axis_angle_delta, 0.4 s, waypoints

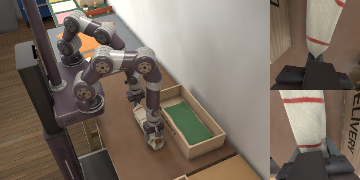R 329 -301 843, 0 1 -100, 100 0 0, 68. L 328 -65 860, 0 1 -100, -100 1 0, 8. Base. Camera -16 -1063 1923, 24 71 -66, 93 -37 -6

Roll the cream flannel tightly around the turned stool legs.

right position: 0.4 -2.4 0.2; rotation: -0.99 -0.06 -0.10 0.5; gripper: 6.6
left position: 0.3 -2.4 0.1; rotation: -0.99 0.12 0.10 0.6; gripper: 0.6
base: 0.0 0.0 0.0
